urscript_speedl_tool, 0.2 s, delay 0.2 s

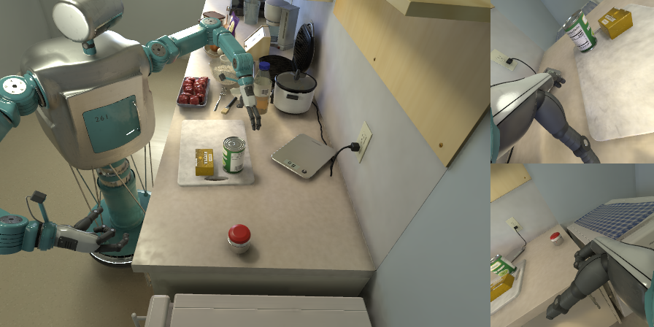R -283 678 486, 50 41 76, 80 13 -59, 65, tips 16 -20 120, 20 39 66, 4 80 125. L 58 711 1059, 0 100 0, -41 0 91, 96, tips 15 36 106, 21 -130 107, 4 -130 108. Camera 760, 5 67 74, 100 -7 0

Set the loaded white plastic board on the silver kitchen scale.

speedl(in_tool([-0.009, 0.000, 0.003, 0.00, 0.00, 0.00]), a=5) # right
rq_move(79) # right
set_thumb([0.000, 0.000, 0.000]) # right
set_index([0.000, 0.000, 0.000]) # right
set_middle([0.000, 0.000, 0.000]) # right
speedl(in_tool([0.000, -0.004, 0.084, 0.00, 0.00, 0.00]), a=5) # left
rq_move(0) # left
set_thumb([0.000, 0.000, 0.000]) # left
set_index([0.000, 0.000, 0.000]) # left
set_middle([0.000, 0.000, 0.000]) # left
